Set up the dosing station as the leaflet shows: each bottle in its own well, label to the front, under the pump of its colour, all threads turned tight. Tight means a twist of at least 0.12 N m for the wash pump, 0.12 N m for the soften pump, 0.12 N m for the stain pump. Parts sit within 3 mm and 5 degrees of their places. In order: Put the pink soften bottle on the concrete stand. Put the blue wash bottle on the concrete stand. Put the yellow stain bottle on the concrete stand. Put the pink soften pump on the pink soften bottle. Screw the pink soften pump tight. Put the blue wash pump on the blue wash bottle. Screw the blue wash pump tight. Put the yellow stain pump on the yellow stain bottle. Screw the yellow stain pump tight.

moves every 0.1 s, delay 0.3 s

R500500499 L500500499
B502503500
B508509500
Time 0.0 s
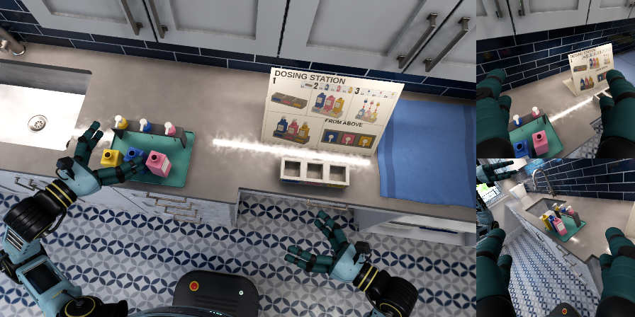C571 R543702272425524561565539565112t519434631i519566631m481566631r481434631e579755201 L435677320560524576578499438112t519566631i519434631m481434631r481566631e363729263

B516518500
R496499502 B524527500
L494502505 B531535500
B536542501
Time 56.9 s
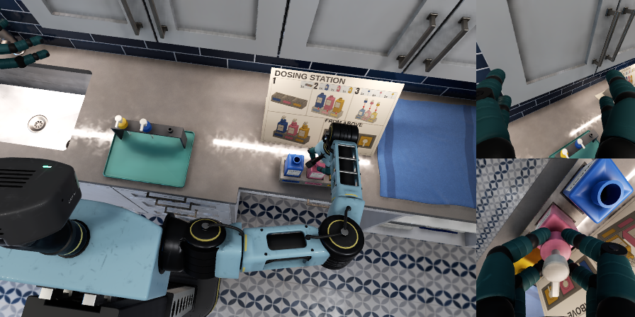C571 R571760337499600500444499583011t520487629i519514629m481508628r481492628e554681266 L387647374560524576579499438112t519566631i519434631m481434631r481566631e315698317

R500499500501434500500
R500498500501433500500
R500498500502433500500
R499497499502433500500
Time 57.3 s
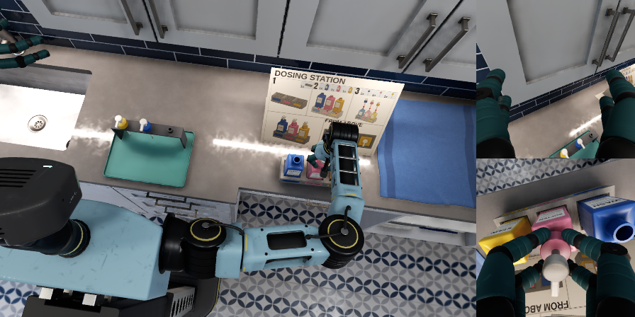C571 R572760337499600499401499517011t520487629i519514629m481508628r481492628e554681267 L387647374560524576579499438112t519566631i519434631m481434631r481566631e315698317

R498497499502434500500
R498497499502435500500
R498497499501435500500
R498497498501434500500
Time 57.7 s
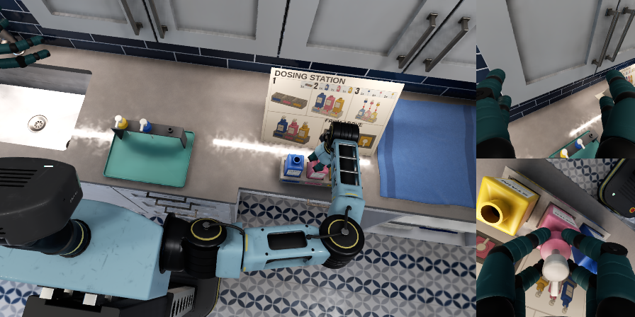C571 R572759337499600499414499448011t520487629i519514629m481508628r481492628e554681266 L387647375560524576579499438112t519566631i519434631m481434631r481566631e315698317

R497497498501434500500i500483493
R498497498501434500500
R498498498501434500500
R499498498501434500500
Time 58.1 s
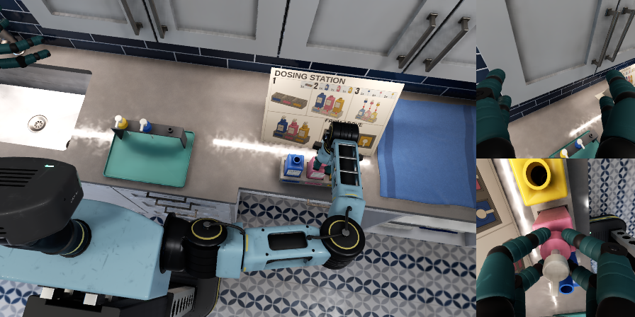C571 R572759337500600499477499403011t520487629i519514629m481508628r481492628e554681266 L388647375560524576579499438112t519566631i519434631m481434631r481566631e315698317

R499498498500434501500
R499498498500435501500
R499498498500435501500
R500498498500435500500
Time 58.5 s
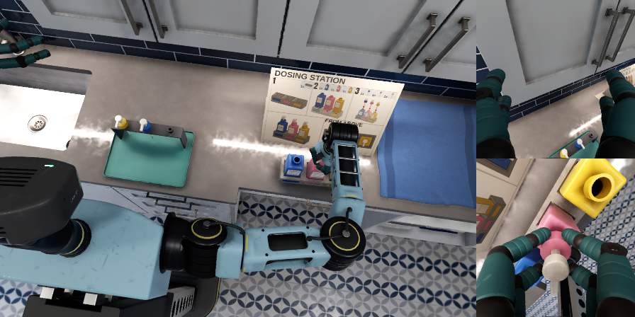C571 R572758337500600500563500422011t520487629i519515629m481508629r481492628e554681265 L387647375560524576579499438112t519566631i519434631m481434631r481566631e315698317

R500498498500434500500
R500498498500441500500t498510496i500483493m500487492r500513493
R500497499500476500500i500484494m500487493
R499497499500513500500
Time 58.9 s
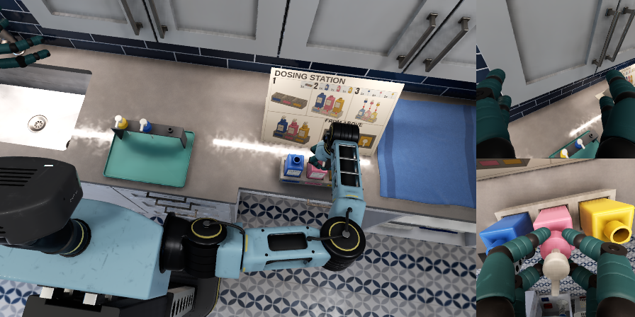C571 R572758336500600500600500491011t520487629i519515630m481508628r481492628e554681265 L387647374560524576579499438112t519566631i519434631m481434631r481566631e315698317

R499497499500525500500
R499498498500517500500
hold
R499499499
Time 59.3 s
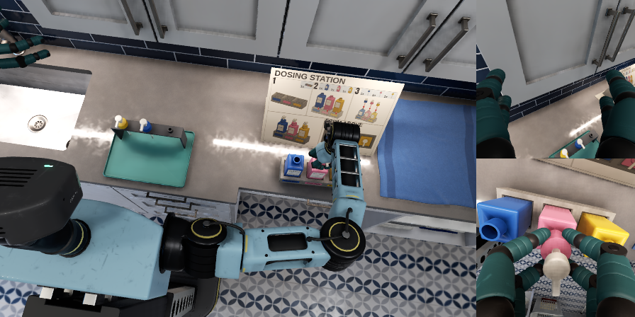C571 R572757336500600500600500499012t520487629i519515630m481508628r481492628e554680265 L387647375560524576579499438112t519566631i519434631m481434631r481566631e315698317

hold
hold
R498499499500501500500
R497499498500502500500
R497500498r500512494
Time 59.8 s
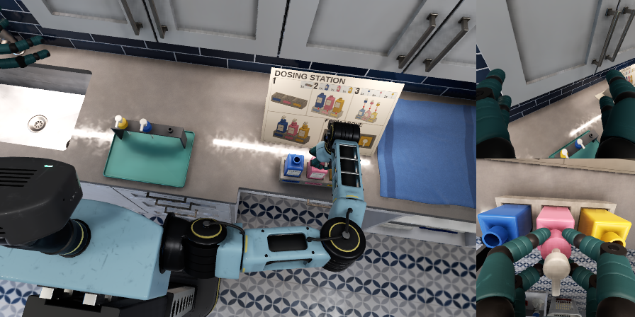C571 R572757336500600500600500494012t520487629i519515630m481508628r481492628e554680265 L387647374560524576579499438112t519566631i519434631m481434631r481566631e315698317

R498501498
R499503499
R499504499
R499504499
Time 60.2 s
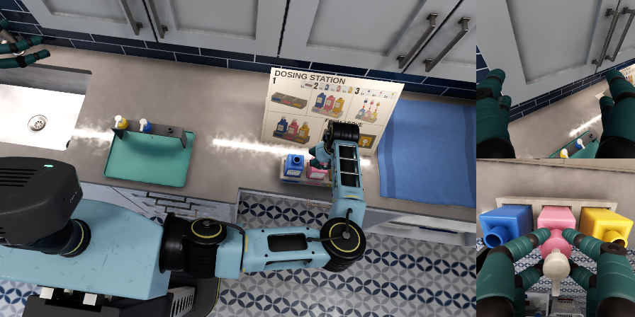C571 R571757336500600500600500492012t520487629i519515630m481508628r481492628e554680265 L387647375560524576579499438112t519566631i519434631m481434631r481566631e315698317

R499504499
hold
hold
hold
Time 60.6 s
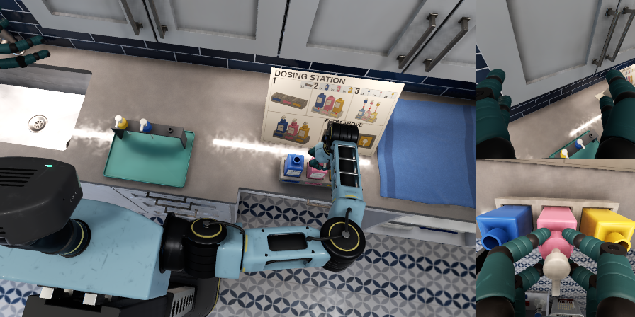C571 R571759336500600500600500492012t520487629i519515630m481508628r481492628e554681265 L387647375560524576579499438112t519566631i519434631m481434631r481566631e315698317

R499500498499523500500
R498500498499545501500
R498500499499562501500
R498500499499565501500
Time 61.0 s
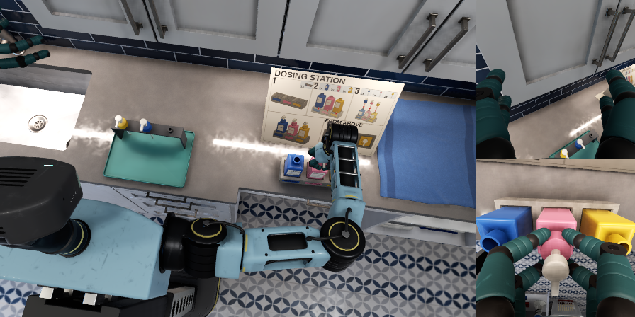C571 R571759337500600501600500491011t520487629i519515630m481509629r481492628e554681265 L387647375560524576579499438112t519566631i519434631m481434631r481566631e315698317

R499500499499566500500
R499500499498566501500
R499500500499567501500
R499500500499567501500
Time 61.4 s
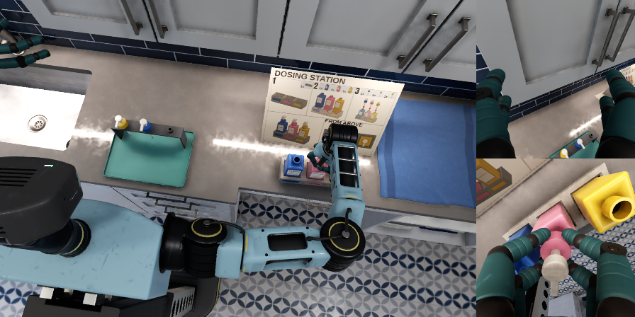C571 R571759337500600501569501428011t520487629i519515630m481509629r481492628e554681265 L387647375560524576579499438112t519566631i519434631m481434631r481566631e315698317

R499500500499567501500
R499500500499566501500
R499500500500566501500
R499500499500566501500
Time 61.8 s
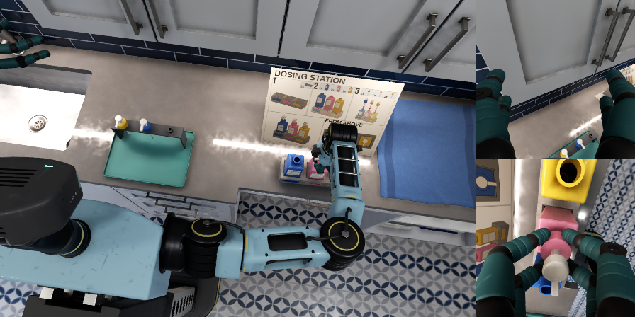C571 R571759337500600500485500401011t520487629i519515630m481509629r481492628e554682265 L387647374560524576579499438112t519566631i519434631m481434631r481566631e315698317

R499500499500566501500
R499500499500567501500
R499500499500567501500
R500500499501567501500
